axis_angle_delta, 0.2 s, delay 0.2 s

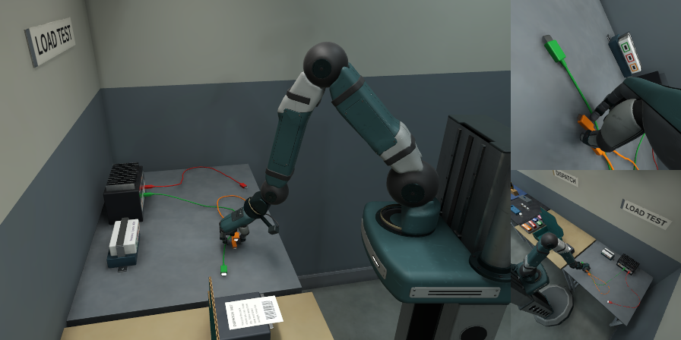R 494 -157 15, 3 -34 -94, 100 9 0, 10, tips 15 29 124, 15 65 126, 6 43 74. Base. Camera 425 793 705, 0 -90 -43, -100 0 0

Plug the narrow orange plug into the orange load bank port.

position: 0.0 0.0 -0.1; rotation: 0.76 0.62 0.22 0.1; gripper: 0.3; thumb: 0.0 0.5 0.0; index: 0.0 -0.6 0.0; middle: 0.0 0.0 0.0
